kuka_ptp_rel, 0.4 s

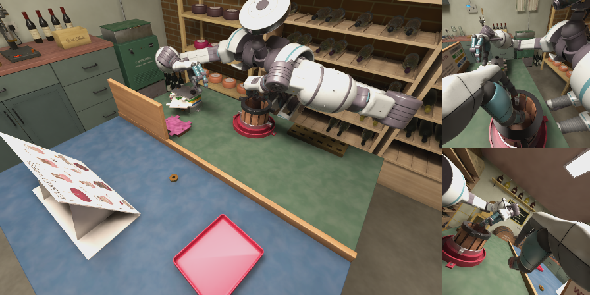R joints 100 51 -51 122 133 -44 -43, 559 25 193, -8 70 -71, -8 71 70, 23, tips 22 28 153, 22 88 155, 9 54 93. L joints -18 94 72 135 144 -72 -14, 383 220 167, -46 -21 -86, -32 94 -5, 30, tips 23 -24 153, 22 -93 155, 8 -56 79. Torso joints 272. Base. Camera 1069 819 660, -46 -58 -67, -79 61 1

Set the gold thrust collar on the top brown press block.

R: PTP_REL {A1 0.04, A2 -0.04, A3 -0.05, A4 -0.02, A5 -0.05, A6 0.01, A7 0.04}
L: PTP_REL {A1 1.89, A2 0.97, A3 0.96, A4 -1.32, A5 2.56, A6 -1.51, A7 0.87}
L: GRIP(31.0)
L: SET_thumb({thumb_x -1.1, thumb_y 0.4, thumb_z 0.0})
L: SET_index({index_x -1.0, index_y 0.1, index_z 0.0})
L: SET_middle({middle_x 0.0, middle_y 0.1, middle_z 10.0})
